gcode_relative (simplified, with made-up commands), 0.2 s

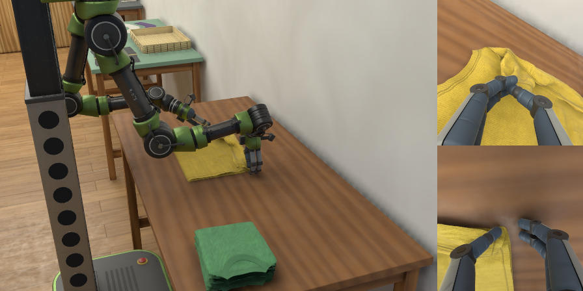R 548 -187 19, 0 0 -100, -1 -100 0, 27, tips 0 -23 146, 12 21 147, -12 21 146. L 476 140 65, 76 0 -65, 23 -93 27, 0, tips 0 -2 143, 12 3 143, -12 -5 147. Base. Camera -49 -1675 876, 27 86 -43, 95 -31 -3

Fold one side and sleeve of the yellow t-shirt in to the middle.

T1 G91 G1 X0.0 Y0.0 Z0.0 A0.0 B0.0 C0.0 S27.5
T2 G91 G1 X-9.0 Y-0.2 Z-8.4 A0.3 B-1.6 C-0.3 S0.0
